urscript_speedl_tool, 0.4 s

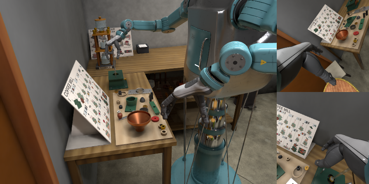R -176 357 1184, 4 91 -42, -99 -3 -15, 26, tips 15 19 125, 15 75 126, 6 44 74. L 123 347 498, 0 100 0, 93 0 -36, 96, tips 15 12 123, 21 -106 124, 4 -106 125. Base. Camera 588, -2 46 89, 100 5 0

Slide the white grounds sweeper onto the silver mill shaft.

speedl(in_tool([0.122, 0.009, 0.202, 0.15, 0.00, -0.28]), a=5) # right
rq_move(186) # right
set_thumb([0.000, 0.000, 0.000]) # right
set_index([0.000, 0.000, 0.000]) # right
set_middle([0.000, 0.000, 0.000]) # right
speedl(in_tool([0.000, 0.000, 0.000, 0.00, 0.00, 0.00]), a=5) # left
rq_move(0) # left
set_thumb([0.000, 0.000, 0.000]) # left
set_index([0.000, 0.000, 0.000]) # left
set_middle([0.000, 0.000, 0.000]) # left
set_base([0.000, 0.000, 0.000])
